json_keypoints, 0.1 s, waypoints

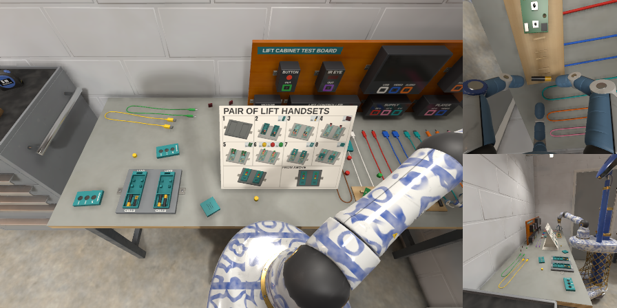R 321 -564 60, 0 2 -100, 76 -65 -2, 56, tips 0 -36 137, 31 18 137, -31 18 137. Base. Camera 13 150 728, 58 0 -82, 0 -100 0
{"arm": {"points": [321.5, -566.1, 180.4, 291.9, -539.2, 61.1, 350.0, -588.3, 59.9], "thumb": [0.0, -36.0, 137.1], "index": [31.3, 17.8, 137.4], "middle": [-31.5, 17.8, 137.4]}, "base": [0.0, 0.0, 0.000]}

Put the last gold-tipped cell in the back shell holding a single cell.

{"arm": {"points": [318.5, -591.4, 161.0, 289.0, -565.8, 41.3, 348.0, -614.6, 40.8], "thumb": [0.0, -35.8, 136.8], "index": [31.0, 18.5, 137.0], "middle": [-30.8, 18.0, 136.6]}, "base": [-0.3, 0.0, 0.000]}
